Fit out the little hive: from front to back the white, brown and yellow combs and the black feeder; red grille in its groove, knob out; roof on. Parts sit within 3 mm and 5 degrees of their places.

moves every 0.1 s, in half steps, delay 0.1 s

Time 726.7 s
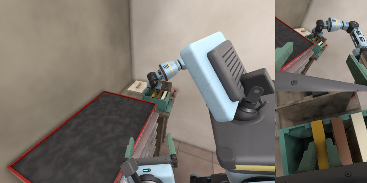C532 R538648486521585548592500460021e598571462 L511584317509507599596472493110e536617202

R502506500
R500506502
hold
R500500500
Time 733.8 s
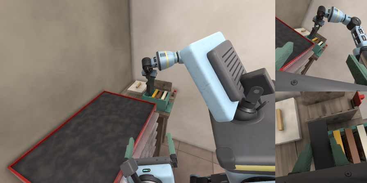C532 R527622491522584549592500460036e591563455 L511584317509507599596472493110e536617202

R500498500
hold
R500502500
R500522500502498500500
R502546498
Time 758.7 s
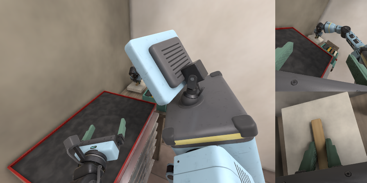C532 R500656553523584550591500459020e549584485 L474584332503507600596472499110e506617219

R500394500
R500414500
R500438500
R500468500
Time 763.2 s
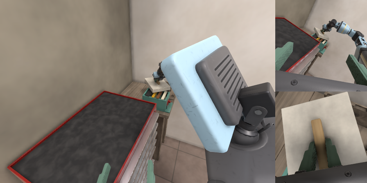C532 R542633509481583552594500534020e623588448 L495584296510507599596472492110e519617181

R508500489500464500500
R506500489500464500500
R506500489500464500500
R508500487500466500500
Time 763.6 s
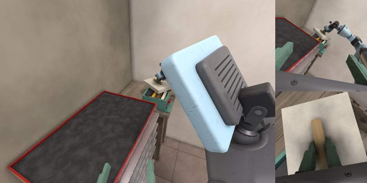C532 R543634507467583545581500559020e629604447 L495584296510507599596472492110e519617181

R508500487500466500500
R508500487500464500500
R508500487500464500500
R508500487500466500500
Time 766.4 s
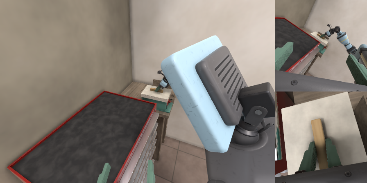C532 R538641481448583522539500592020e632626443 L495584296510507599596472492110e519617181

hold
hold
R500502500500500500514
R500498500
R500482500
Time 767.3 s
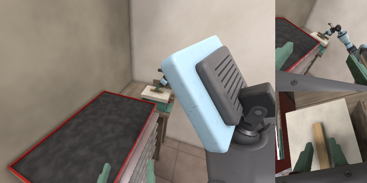C532 R539633484448583522539500592034e631620445 L495584296510507599596472492110e519617181

R521444554500500500516
R518456546
R515470531
R507486516500502500500
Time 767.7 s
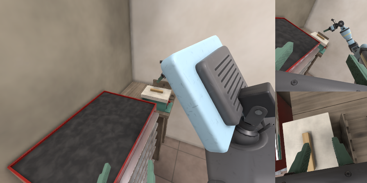C532 R543622493448583522539500592050e630613446 L495584296510507599596472492110e519617181

hold
hold
hold
hold
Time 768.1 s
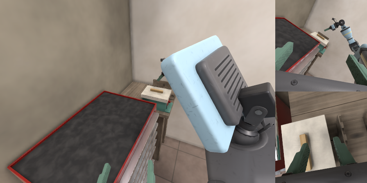C532 R544620495448583522540500592050e630611447 L495584296510507599596472492110e519617181

hold
hold
hold
hold
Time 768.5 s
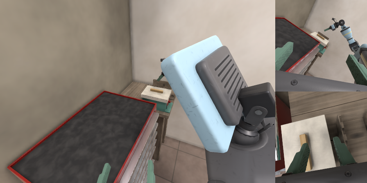C532 R544620495448583522540500592050e630611447 L495584296510507599596472492110e519617181

hold
hold
hold
hold
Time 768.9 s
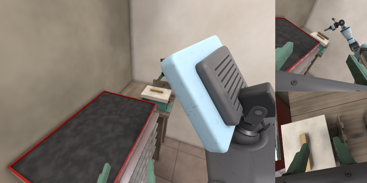C532 R544620495448583522540500592050e630611447 L495584296510507599596472492110e519617181

done
